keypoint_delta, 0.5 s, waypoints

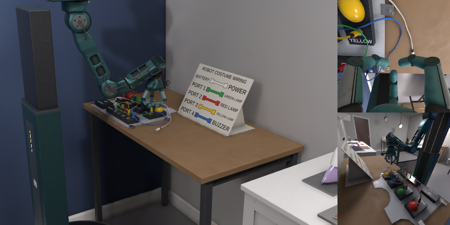R -77 730 2188, -6 99 -12, 17 -11 -98, 25, tips 0 -21 137, 18 10 136, -18 10 137. Base. Camera 825, 0 33 94, 100 0 0

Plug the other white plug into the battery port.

R566529439484500495481495486t500500500i500500500m500500500 B500500500
